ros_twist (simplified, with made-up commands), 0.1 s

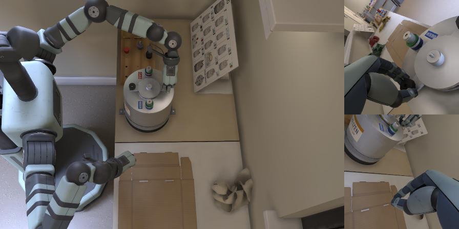R 360 -265 1048, 0 0 -100, 83 56 0, 0, tips 13 37 104, 14 46 105, 5 37 57, -8 35 50. L 554 49 1020, -1 1 -100, 12 99 1, 18, tips 16 -24 105, 19 -55 106, 5 -54 105, -8 -34 50. Base. Camera 372 -599 2264, 14 38 -91, 99 -14 9

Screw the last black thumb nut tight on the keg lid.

right_twist: {linear: {x: 0.000, y: 0.000, z: 0.000}, angular: {x: 0.00, y: 0.00, z: 0.00}}
right_gripper: {position: 0.000}
right_thumb: {thumb_x: 0.000, thumb_y: 0.000, thumb_z: 0.000}
right_index: {index_x: 0.000, index_y: 0.000, index_z: 0.000}
right_middle: {middle_x: 0.000, middle_y: 0.000, middle_z: 0.000}
right_ring: {ring_x: 0.000, ring_y: 0.000, ring_z: 0.000}
left_twist: {linear: {x: 0.002, y: 0.009, z: 0.002}, angular: {x: -0.05, y: 0.03, z: -1.30}}
left_gripper: {position: 0.003}
left_thumb: {thumb_x: 0.000, thumb_y: 0.000, thumb_z: 0.000}
left_index: {index_x: 0.000, index_y: 0.000, index_z: 0.000}
left_middle: {middle_x: 0.000, middle_y: 0.000, middle_z: 0.000}
left_ring: {ring_x: 0.000, ring_y: 0.000, ring_z: 0.000}
cmd_vel: {linear: {x: 0.000, y: 0.000}, angular: {z: 0.00}}
